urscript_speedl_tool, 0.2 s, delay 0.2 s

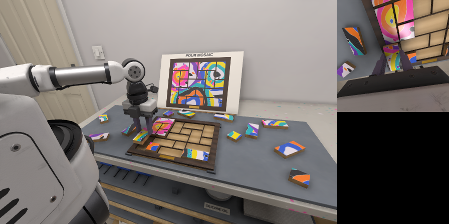R -119 324 477, 0 100 -1, 93 0 -37, 37. Base. Camera 389, -4 47 88, 100 9 0

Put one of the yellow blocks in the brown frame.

speedl(in_tool([0.000, 0.003, 0.003, 0.00, 0.00, 0.00]), a=5)
rq_move(191)
set_base([0.000, 0.000, 0.00])
